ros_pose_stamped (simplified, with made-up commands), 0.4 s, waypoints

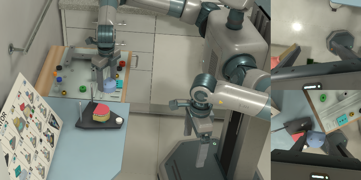R 571 -30 130, -1 -1 -100, -78 -63 1, 67. L 355 487 254, 0 0 -100, 0 -100 0, 128. Base. Camera 757 1380 1319, -16 -74 -65, -98 19 3
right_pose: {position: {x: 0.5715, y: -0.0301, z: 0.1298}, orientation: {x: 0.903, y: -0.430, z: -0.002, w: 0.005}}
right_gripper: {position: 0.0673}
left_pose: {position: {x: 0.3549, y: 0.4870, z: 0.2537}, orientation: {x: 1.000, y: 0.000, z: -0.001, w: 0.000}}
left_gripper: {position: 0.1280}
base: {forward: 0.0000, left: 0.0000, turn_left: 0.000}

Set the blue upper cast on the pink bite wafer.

right_pose: {position: {x: 0.6114, y: 0.0470, z: 0.1101}, orientation: {x: 0.964, y: -0.267, z: 0.000, w: 0.003}}
right_gripper: {position: 0.0573}
left_pose: {position: {x: 0.3548, y: 0.4871, z: 0.2536}, orientation: {x: 1.000, y: 0.000, z: -0.001, w: 0.001}}
base: {forward: -0.0001, left: 0.0001, turn_left: 0.000}
